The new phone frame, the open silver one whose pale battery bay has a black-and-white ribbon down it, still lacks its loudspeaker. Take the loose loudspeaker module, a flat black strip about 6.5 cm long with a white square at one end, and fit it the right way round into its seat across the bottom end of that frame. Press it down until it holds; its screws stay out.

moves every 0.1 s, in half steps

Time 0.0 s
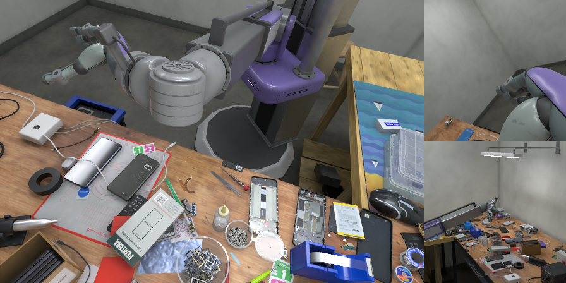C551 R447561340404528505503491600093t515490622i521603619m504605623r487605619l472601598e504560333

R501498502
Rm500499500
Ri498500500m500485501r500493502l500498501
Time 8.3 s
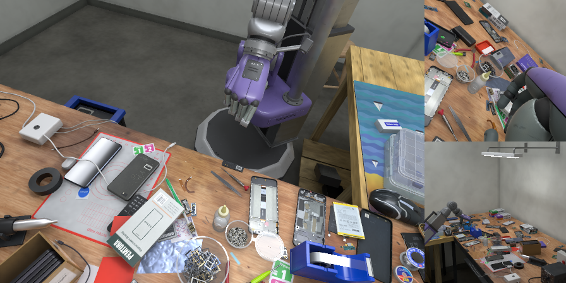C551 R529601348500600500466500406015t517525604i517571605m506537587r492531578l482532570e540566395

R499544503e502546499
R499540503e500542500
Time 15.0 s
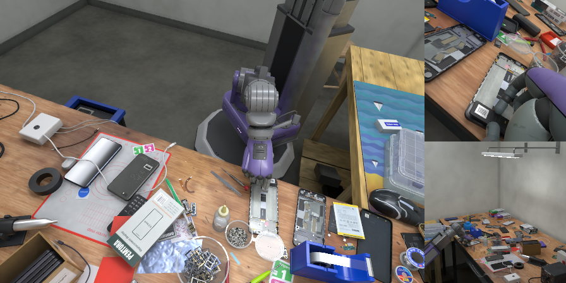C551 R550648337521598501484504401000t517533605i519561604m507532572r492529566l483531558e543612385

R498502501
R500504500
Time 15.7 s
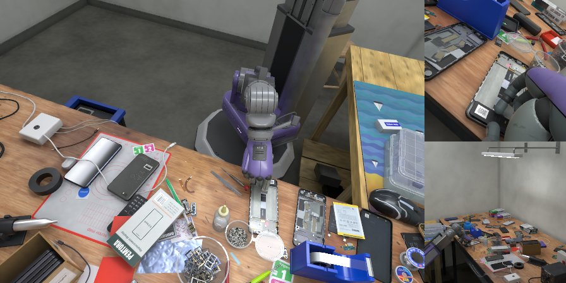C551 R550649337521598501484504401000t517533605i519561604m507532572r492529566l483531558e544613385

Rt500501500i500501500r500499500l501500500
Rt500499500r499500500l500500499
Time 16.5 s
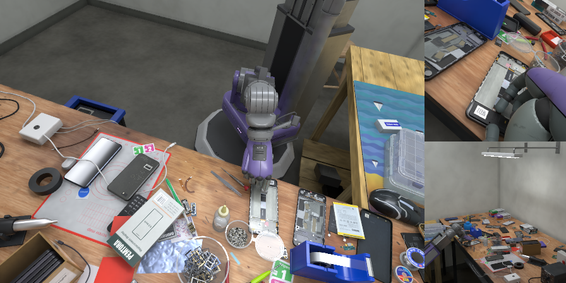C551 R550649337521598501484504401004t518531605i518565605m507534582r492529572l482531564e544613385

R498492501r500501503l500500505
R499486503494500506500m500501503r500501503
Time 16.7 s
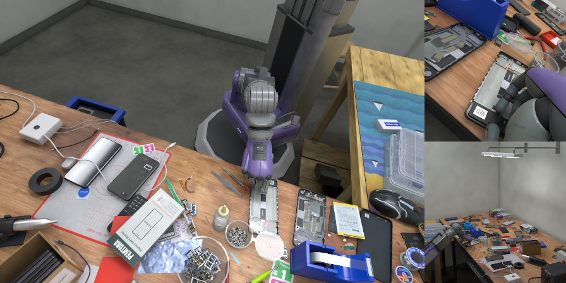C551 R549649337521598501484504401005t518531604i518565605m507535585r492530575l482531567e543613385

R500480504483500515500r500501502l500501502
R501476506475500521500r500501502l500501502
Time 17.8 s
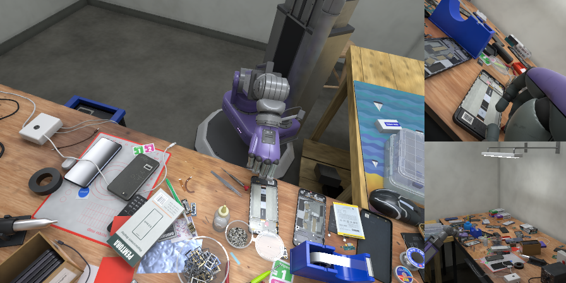C551 R548643337496596473488473405005t519531604i518566605m506536587r492531578l482532570e552616398

Rt541531496i500547506m496547536r496524531l497506514
Rt541546483i507564490m496586526r490571537l487536531
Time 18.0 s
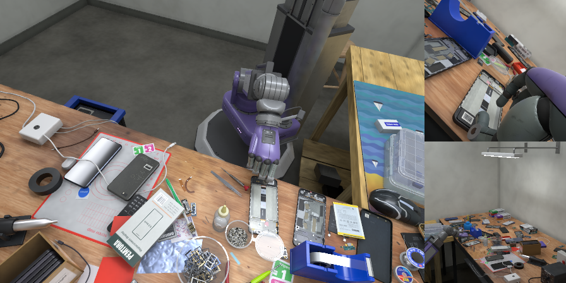C551 R548643337496596473488473405009t543544607i516587613m505549607r490535590l480534575e552616398

Rt521552472i508550483m499594497r492596512l481568521
Rt498544472i508527482m502561481r495582484l483573497
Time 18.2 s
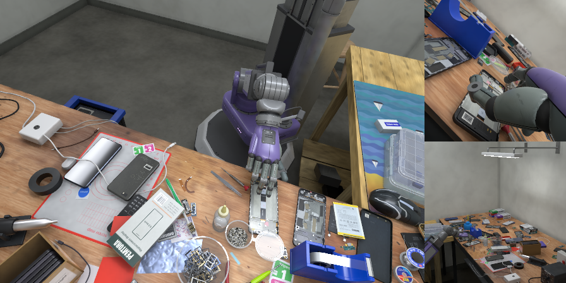C551 R548643337496596473488473405032t568577591i522630603m502618619r483597617l471569602e552616398

Rt491526482i504511489l490547484
Rt495510492i501501499m501506495
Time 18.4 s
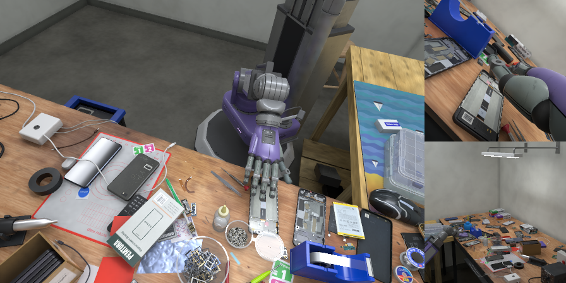C551 R548643337496596473488473405025t562600575i526638594m504642605r482637599l462611590e552616398

Rt498494505i495480518m500485510r501496503l499504497
Rt492478513i491449529m499439518r502460521l501487509
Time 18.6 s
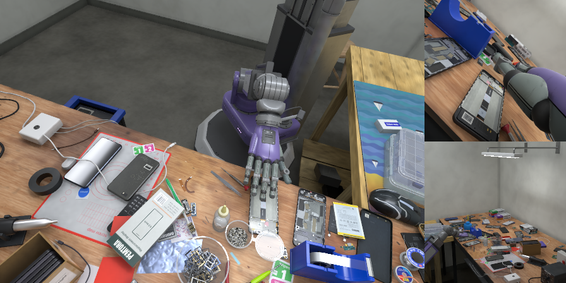C551 R548643337496596473488473405021t561601576i524633600m504639608r482638597l461615586e552616398

Rt481465513i493424521m501410498r506415510l509448514
Rt470457501i497438508m503419471r507409481l516427495
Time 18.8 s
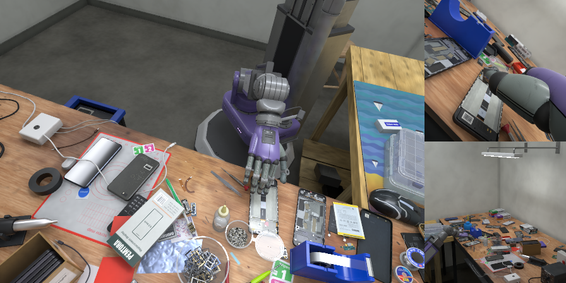C551 R548643337496596473488473405000t550582587i517589622m504582622r485594618l464595599e552616398

Rt472465493r506438462l515439476
Rt482478496i501488498m501487485l515471474
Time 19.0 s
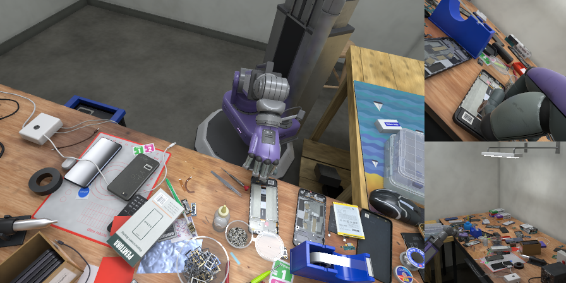C551 R548643337496596473488473405000t531556584i517557621m506541595r490538592l473541588e552616398

Rt492492498i500498499m501495492l507491484
Rt497498498i500497499m500497495r501498495
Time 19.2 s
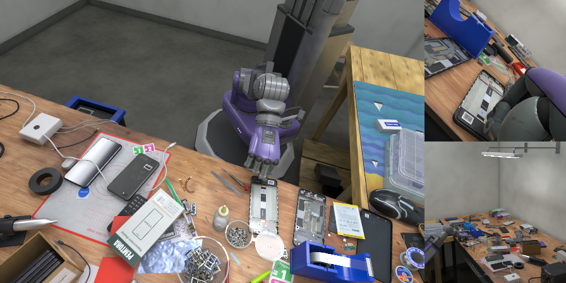C551 R548643337496596473488473405000t524547583i517555621m506539591r491532581l479534575e552616398

R501502502t497498498i500497499l501498496
R505512501t498498498i501495499
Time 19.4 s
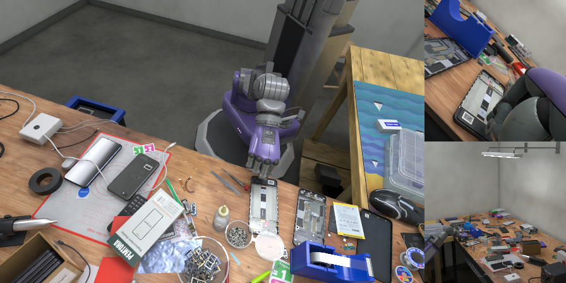C551 R548643337496596473488473405000t522546581i517553620m506536588r491532579l480532572e552617398

R508516502
R505514501
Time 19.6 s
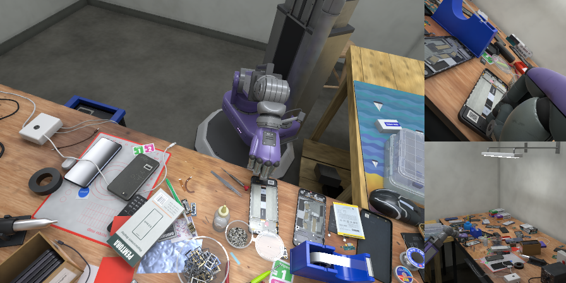C551 R549645337496596473488473405000t522545580i518550619m506536587r492532578l480532571e553618399

R501512502
R498510501
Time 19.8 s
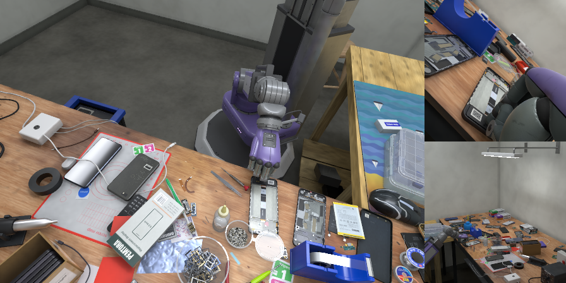C551 R549646337496596473488473405000t522545580i518550619m506536587r492531578l480532571e553619399

R498508501
R498512501
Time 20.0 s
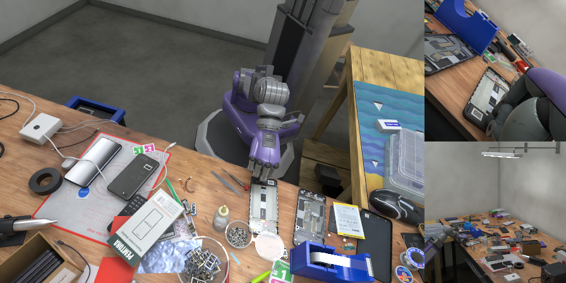C551 R549646337496596473488472405000t522545580i518550619m506536587r492531578l480532571e553620399

R498514501
R498518501
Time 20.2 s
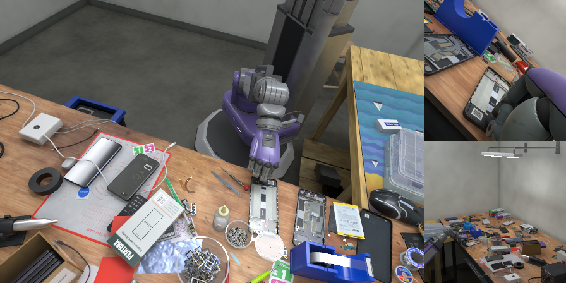C551 R549647337496596472488472405000t522545580i518550619m506536587r492531578l480532571e553620399

R498520501
Ri500499500
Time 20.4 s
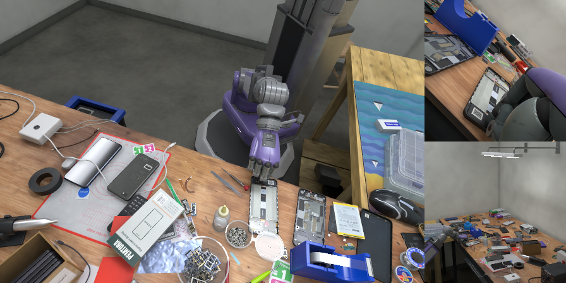C551 R549647337496596472488471405000t522545580i518551620m506536587r492531578l480532571e553620399

hold
hold
R497500499
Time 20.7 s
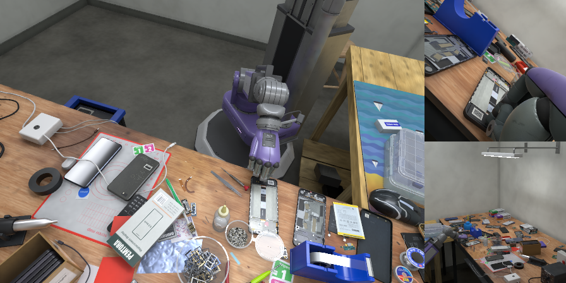C551 R550647337497596471488471405000t522545580i518551620m506536587r492531578l480532571e553621399

R498476501500500500500i500498499
R500444507492500502500
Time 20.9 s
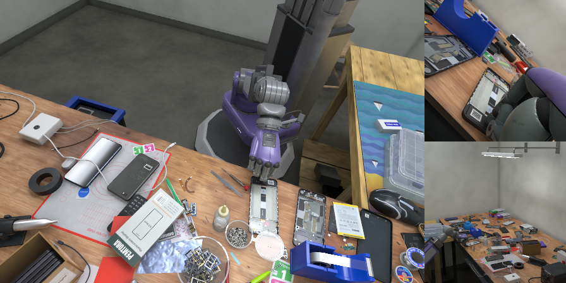C551 R549645337497596472488472405000t522545580i518549619m506536587r492531578l480532571e553619399

R501424513483500503500i499500500
R501422518476500502500i500499500
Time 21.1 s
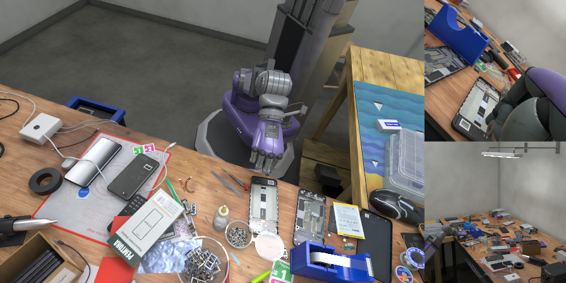C551 R550637338495594467488466407000t522545580i518549619m506536587r492531578l480532571e553614402

R500430521471500503500i500500501
R501442522476500502500
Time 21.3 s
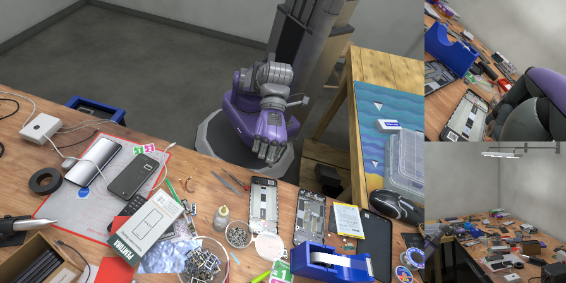C551 R550629340495590457488457411000t522545580i518549619m506536587r492531578l480532571e554612406

R502456520483500503500i500501500
R502474511
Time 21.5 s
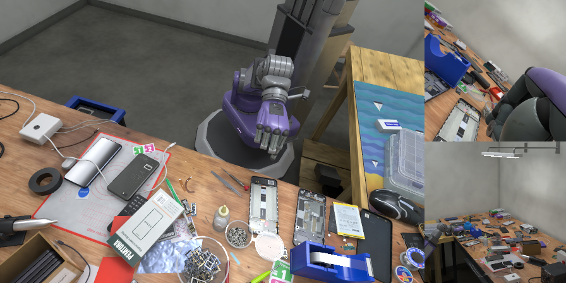C551 R550624342494587452489451413000t522545580i518549619m506536587r492531578l480532571e554611409

hold
hold
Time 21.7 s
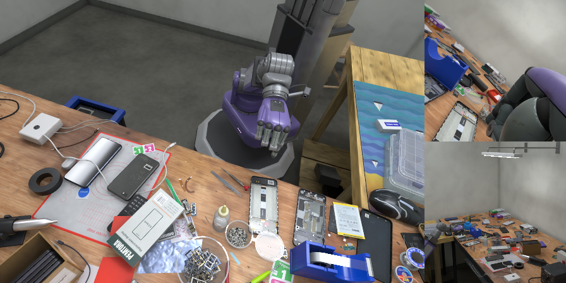C551 R550623342493587451489450414000t522545580i518550619m506536587r492531578l480532571e554610410

hold
Rt499500502i500503501
Rt498497514i499516504m499506511r499501505l500501501
